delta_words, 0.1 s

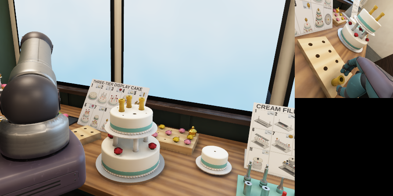R -445 447 965, 0 100 0, 95 0 -31, 35, tips 15 22 124, 24 72 125, 6 72 125, -10 40 66, -21 39 60. Base. Camera 1343, 1 28 96, 100 -4 0

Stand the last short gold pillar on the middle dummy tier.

R down 7 away 1 tipaway 0 close 4t500504500i500498500m500497500r500500500l500500500 B500500500
